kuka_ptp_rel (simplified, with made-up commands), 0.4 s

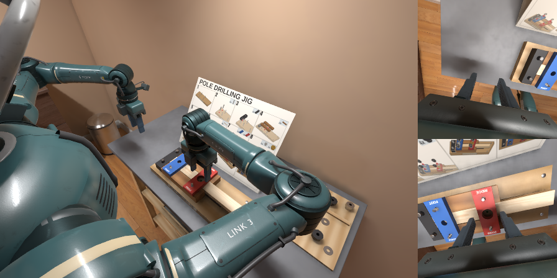R joints 84 19 -91 103 -96 88 -96, 396 -13 97, 0 1 -100, 1 -100 -1, 55. L joints 99 73 -100 123 -88 88 -130, 364 305 142, -1 0 -100, 1 -100 0, 47. Torso joints 412. Base. Camera 120 -338 618, 53 53 -66, 70 -72 -2

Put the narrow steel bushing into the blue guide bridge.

R: PTP_REL {A1 3.08, A2 0.08, A3 2.84, A4 0.40, A5 3.75, A6 3.06, A7 0.15}
